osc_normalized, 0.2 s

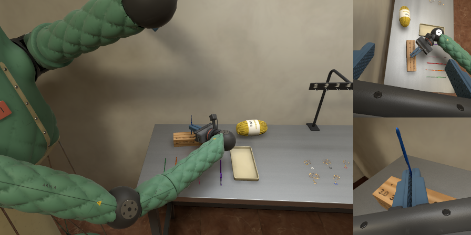R 597 465 92, -75 63 -17, 64 77 0, 3. L 462 516 559, 68 0 -74, 0 -100 0, 110. Camera 729 -457 757, -18 82 -54, 98 18 -6

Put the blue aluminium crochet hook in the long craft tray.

[0.000, 0.000, 0.000, 0.000, 0.000, 0.000, 1.00, 0.000, 0.000, 0.000, 0.000, 0.000, 0.000, -1.00]
